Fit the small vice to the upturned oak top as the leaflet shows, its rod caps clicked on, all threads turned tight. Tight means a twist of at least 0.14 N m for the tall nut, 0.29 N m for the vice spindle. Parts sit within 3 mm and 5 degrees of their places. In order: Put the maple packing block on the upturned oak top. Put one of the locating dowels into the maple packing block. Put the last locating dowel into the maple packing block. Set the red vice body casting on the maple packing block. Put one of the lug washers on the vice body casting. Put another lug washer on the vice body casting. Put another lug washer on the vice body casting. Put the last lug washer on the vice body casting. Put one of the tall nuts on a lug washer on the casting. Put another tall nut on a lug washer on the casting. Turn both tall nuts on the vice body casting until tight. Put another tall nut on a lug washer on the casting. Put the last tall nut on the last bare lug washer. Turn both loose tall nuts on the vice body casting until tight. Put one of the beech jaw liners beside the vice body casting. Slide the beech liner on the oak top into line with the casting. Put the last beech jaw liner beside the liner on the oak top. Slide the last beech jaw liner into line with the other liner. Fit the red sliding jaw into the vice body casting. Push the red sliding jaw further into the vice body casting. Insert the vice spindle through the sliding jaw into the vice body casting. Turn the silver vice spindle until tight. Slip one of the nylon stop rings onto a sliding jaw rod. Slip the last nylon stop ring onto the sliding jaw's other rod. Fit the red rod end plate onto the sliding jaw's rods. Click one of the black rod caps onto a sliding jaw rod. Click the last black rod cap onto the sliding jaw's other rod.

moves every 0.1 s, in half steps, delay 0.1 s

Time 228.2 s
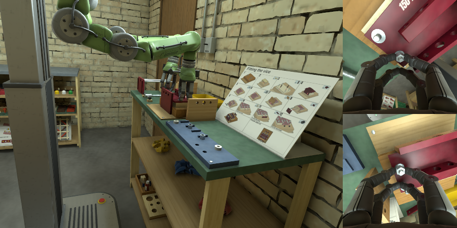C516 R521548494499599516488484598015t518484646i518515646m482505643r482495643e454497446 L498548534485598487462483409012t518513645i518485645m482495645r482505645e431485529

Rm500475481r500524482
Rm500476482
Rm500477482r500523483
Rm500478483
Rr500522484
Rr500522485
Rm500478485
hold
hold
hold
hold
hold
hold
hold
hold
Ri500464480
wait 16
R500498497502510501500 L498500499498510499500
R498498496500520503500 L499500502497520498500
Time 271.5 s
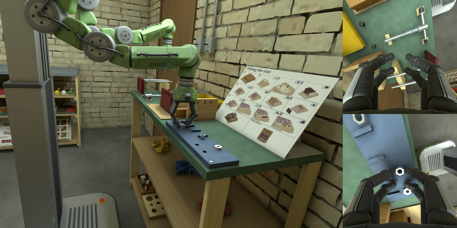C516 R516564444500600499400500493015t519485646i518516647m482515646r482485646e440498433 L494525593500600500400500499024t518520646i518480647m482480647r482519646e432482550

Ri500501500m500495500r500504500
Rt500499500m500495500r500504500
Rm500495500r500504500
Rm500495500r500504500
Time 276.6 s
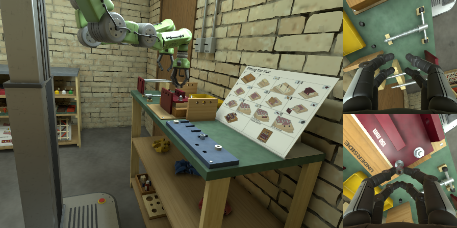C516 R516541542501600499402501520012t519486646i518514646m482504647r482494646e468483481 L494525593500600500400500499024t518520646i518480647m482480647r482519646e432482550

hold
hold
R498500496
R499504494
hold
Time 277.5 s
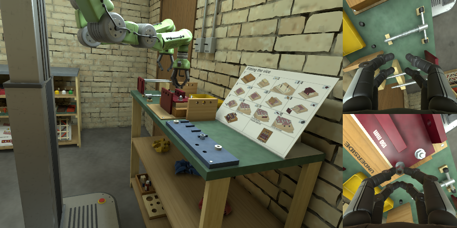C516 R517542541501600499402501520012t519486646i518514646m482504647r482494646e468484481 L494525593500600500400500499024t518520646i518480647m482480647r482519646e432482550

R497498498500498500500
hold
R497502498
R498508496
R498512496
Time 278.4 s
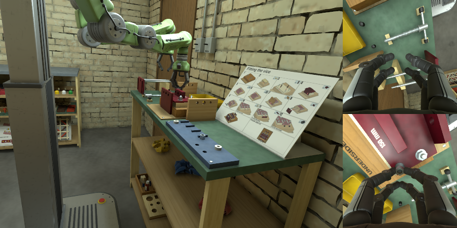C516 R516546541501600499402501519012t519486646i518514646m482504647r482494646e467486481 L494525593500600500400500499024t518520646i518480647m482480647r482519646e432482550

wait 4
Rt500506498i500492497m500491496r500509496
Rt501500500i500499500m500499500r500501500
Rt500499500i500501500m500501500r500499500
Rt500498500i500502500m500502500r500498500
Rt500498499m500502499r500498499
Rt500498500i500503500m500502500r500498500
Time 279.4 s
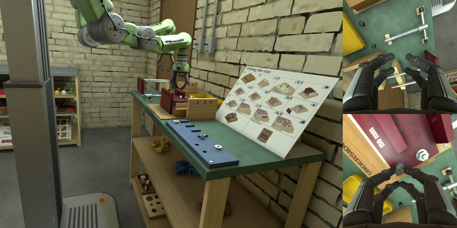C516 R516546541501600499402501519016t519484647i518516646m482507647r482492647e467486481 L494525593500600500400500499024t518520646i518480647m482480647r482519646e432482550

R498490499t500494500i500506500m500510500r500490500
R498482499t500496500i500505500m500512500r500490500
R498480499t500498500i500502500r500491500
R498484496t500501500i500499500
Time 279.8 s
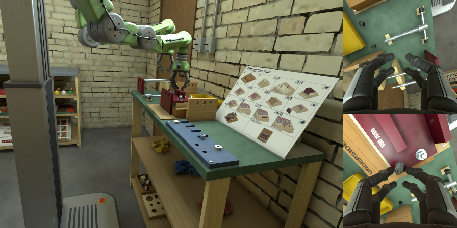C516 R516544541501600500402501519026t519479646i518521646m482515647r482484647e467485481 L494525593500600500400500499024t518520646i518480647m482480647r482519646e432482550

hold
R500494497
hold
hold
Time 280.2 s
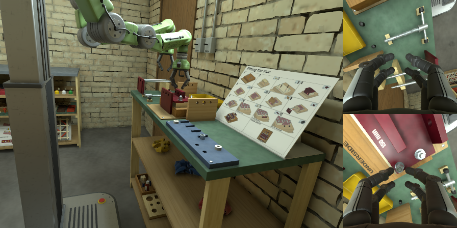C516 R516543541501600500402501519023t519480646i518520646m482519647r482481647e467485481 L494525593500600500400500499024t518520646i518480647m482480647r482519646e432482550

R501492478t500502500i500498500m500499500r500501500
R504484458502502501500t500503499i500495499m500494498r500506498
R508480436505504504500t500501500i500499500m500499500r500501500
R511478418505506504500
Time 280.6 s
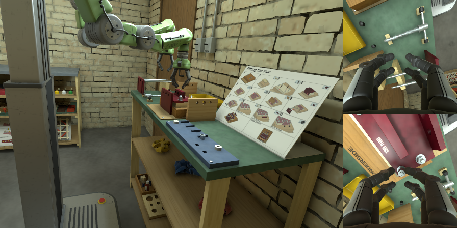C516 R517541536501600500402501520019t519482646i518517646m482517646r482483646e467486478 L494525593500600500400500499024t518520646i518480647m482480647r482519646e432482550

R514484404505506504500r500498501
R516490395504504505500
R517496390504504505500
R518500392505506504500
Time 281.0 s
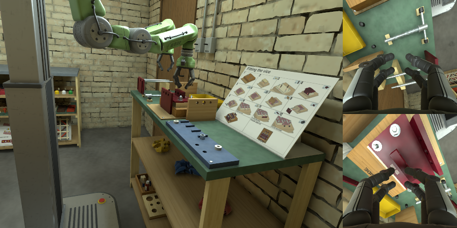C516 R520538516499600505403497523020t519482646i518518646m482518647r482482647e464490465 L494525593500600500400500499024t518520646i518480647m482480647r482519646e432482550

R520502390506506505500
R519502387505506506500
R518504389504504505500e491498448 Le502502501
R518506392505504504500
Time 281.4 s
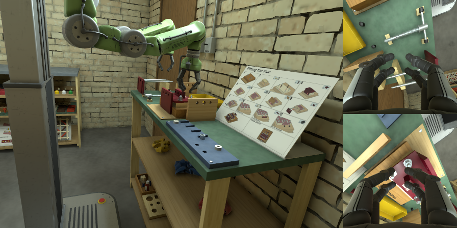C516 R524538494496599510404493527020t519482646i518518646m482518647r482482647e461493451 L494525593500600500400500499024t519520646i518480647m482480647r482519646e432482550

R518506396505506504500
R515508399503506502500
R517512400504504505500
R516514398504504505500
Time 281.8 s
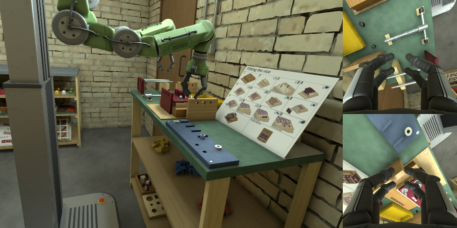C516 R528540472494599514405490530020t519482646i518518646m482518647r482482647e459493441 L494525593500600500400500499024t518520646i518480647m482480647r482519646e432482550

R518518396505506504500
R517520393505506504500
R517522393504506505500
R518524396504506505500
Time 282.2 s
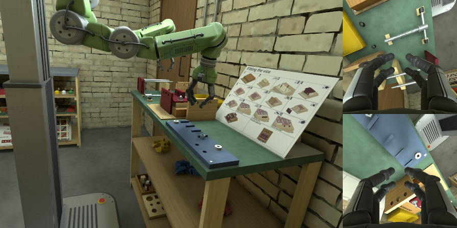C516 R532545447491598520407484534020t519482646i518518646m482518647r482482647e461494432 L494525592500600500400500499024t518520646i518480647m482480647r482519646e432482550

R517526403505506504500
R513528412503504502500
R510530430502502501500
R507532448502502501500
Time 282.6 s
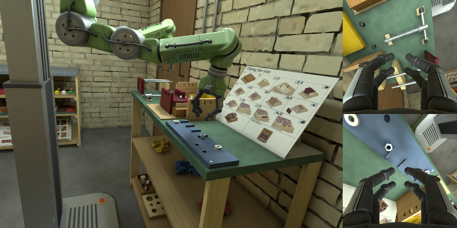C516 R535550430489597523409481536020t519482646i518518646m482518647r482482647e465494426 L494525592500600500400500499024t518520646i518480647m482480647r482519646e432482550

R503530470
R501524486
R499512494
R498504499
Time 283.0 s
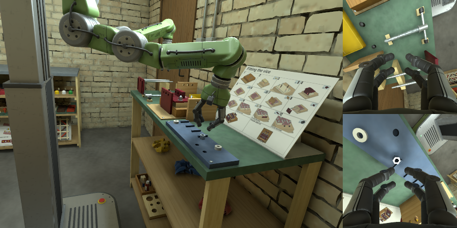C516 R536556425488596524409480536020t519482646i518518646m482518647r482482647e467496423 L494525592500600500400500499024t518520646i518480647m482480647r482519646e432482550

R497500500500502500500
hold
hold
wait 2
R498498503
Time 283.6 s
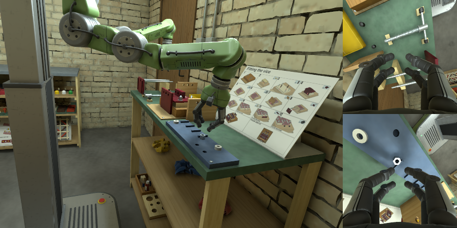C516 R536556424488596524409480537020t519482646i518518646m482518647r482482647e467496423 L494525592500600500400500499024t518520646i518480647m482480647r482519646e432482550

hold
R496498502
hold
hold
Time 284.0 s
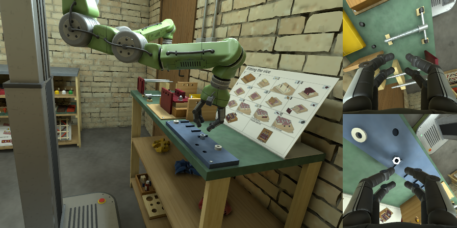C516 R536556425488596524409480537020t519482646i518518646m482518647r482482647e467496423 L494525592500600500400500499024t518520646i518480647m482480647r482519646e432482550

R497510500
R497522500
R496526502
R496522502
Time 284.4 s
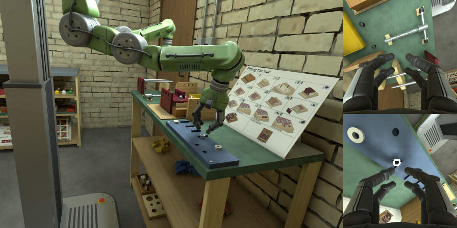C516 R536559425488596524409480537020t519482646i518518646m482518647r482482647e467497423 L494525592500600500400500499024t518520646i518480647m482480647r482519646e432482550

R496516499
R496512499
R494506498
R491500496
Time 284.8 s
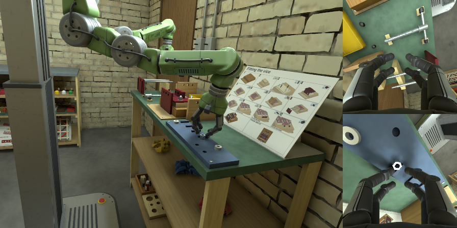C516 R535563425488596524409480537020t519482646i518518646m482518647r482482647e466499424 L494525592500600500400500499024t518520646i518480647m482480647r482519646e432482550

R485500494
R480500493
R478500493
R484498495
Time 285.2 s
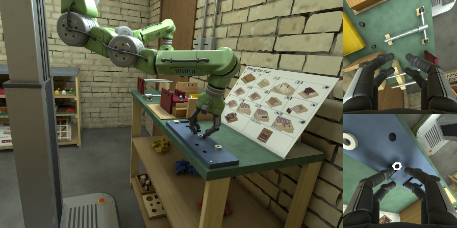C516 R532563424489596524409480537020t519482646i518518646m482518647r482482647e463500424 L494525592500600500400500499024t518520646i518480647m482480647r482519646e432482550

R502498501
R520494507
R524486508
R515476506
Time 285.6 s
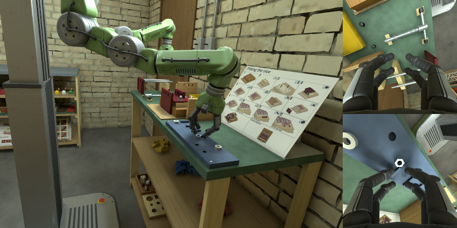C516 R535562425488596524409480537020t519482646i518518646m482518647r482482647e466499423 L494525592500600500400500499024t518520646i518480647m482480647r482519646e432482550

R505472504
R499470502
R497480500
hold
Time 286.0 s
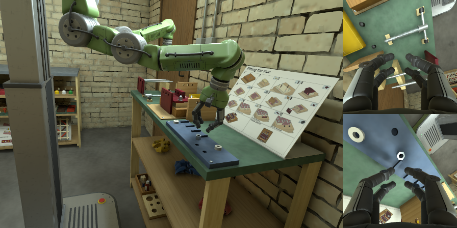C516 R535557425489596524409480537020t519482646i518518646m482518647r482482647e466497424 L494525592500600500400500499024t518520646i518480647m482480647r482519646e432482550

hold
hold
hold
hold
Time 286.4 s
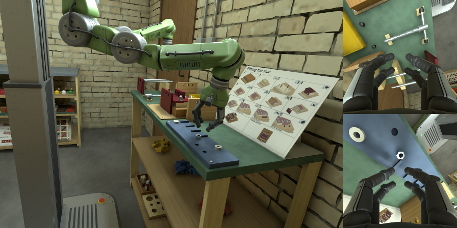C516 R536557425488596524409480537020t519482646i518518646m482518647r482482647e466497424 L494525592500600500400500499024t518520646i518480647m482480647r482519646e432482550

hold
R489490492503486492500t500498500i500502500m500502500r500498500
R481486486505470484500
R472486481505458476500
R470490480505454474500
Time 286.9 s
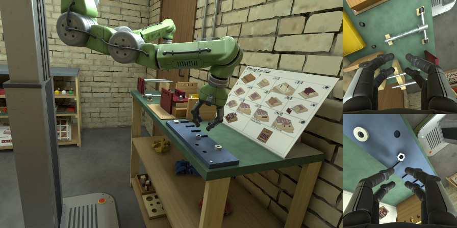C516 R533555423492597525404487523023t519480646i518519646m482519647r482481647e461497423 L494525592500600500400500499024t518520646i518480647m482480647r482519646e432482550

R476504482504462478500
R486518489502476487500
R494516495501488496500
hold
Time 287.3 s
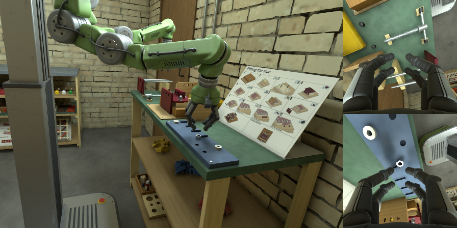C516 R529556421500597526400500501024t519480646i518520646m482520647r482480647e455499423 L494525592500600500400500499024t518520646i518480647m482480647r482519646e432482550

R498500499500500500500
hold
hold
hold
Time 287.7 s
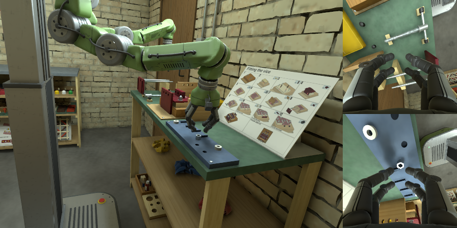C516 R530557420500597526400500499024t519480646i518520646m482520647r482480647e455499423 L494525592500600500400500499024t518520646i518480647m482480647r482519646e432482550

hold
R496514499500498500500
R494528498
R496530499498498499500
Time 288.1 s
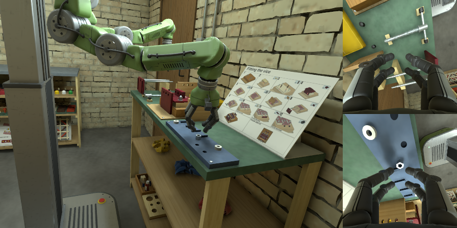C516 R529558420499597526400500498024t519480646i518520646m482520647r482480647e455500423 L494525592500600500400500499024t518520646i518480647m482480647r482519646e432482550

R497522500
R497512500
hold
hold
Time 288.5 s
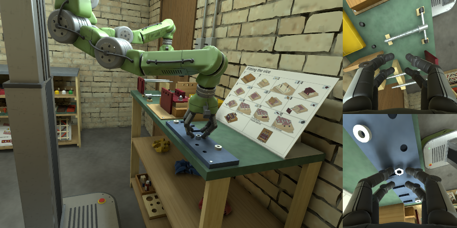C516 R529563420499597525400500498024t519480646i518520646m482520647r482480647e454502424 L494525592500600500400500499024t518520646i518480647m482480647r482519646e432482550

Rt500502500i500498500m500497500r500503500
Rt500505500i500496500m500495500r500505500
Rm500495500r500505500
Rt500505500i500496500m500495500r500505500
Rt500505500i500496500m500495500r500505500
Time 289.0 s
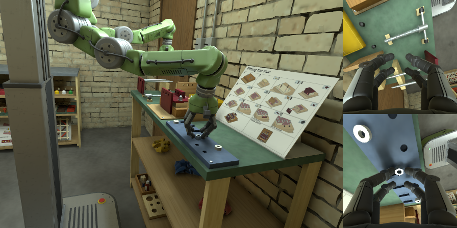C516 R529563420500597525400500498017t519484646i518517646m482516647r482484647e454502424 L494525592500600500400500499024t518520646i518480647m482480647r482519646e432482550

Rt500502500i500496500m500495500r500505500
Rt500499500i500501500m500495500r500506500
Rm500494500r500506500
Rm500494500r500506500
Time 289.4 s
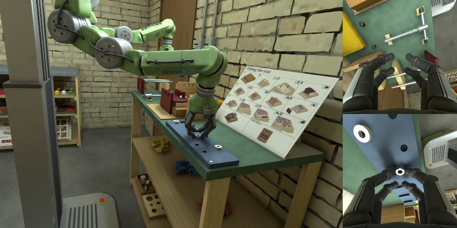C516 R529563420500597525400500498015t519485647i518516647m482511647r482489647e454502424 L494525592500600500400500499024t518520646i518480647m482480647r482519646e432482550

Rt500501500i500499500m500497500r500503500
Rt500506498i500492498m500494497r500506497
Rt500511496i500485495m500488493r500512493
Rt500513495i500482493m500484491r500516491
hold
